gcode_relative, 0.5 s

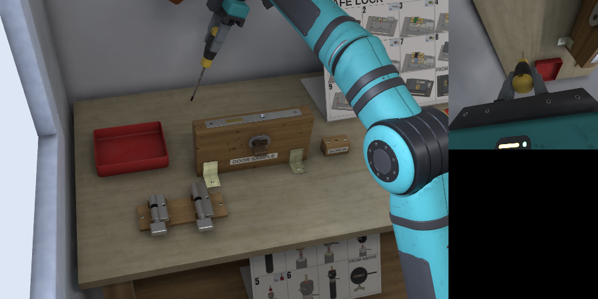R 849 -393 195, 24 30 -92, -78 62 0, 32. Base. Camera 307 473 800, 37 -64 -68, -86 -52 2

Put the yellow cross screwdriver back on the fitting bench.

G91 G1 X-24.3 Y-33.8 Z-53.4 A0.7 B-0.1 C-1.0 S26.5
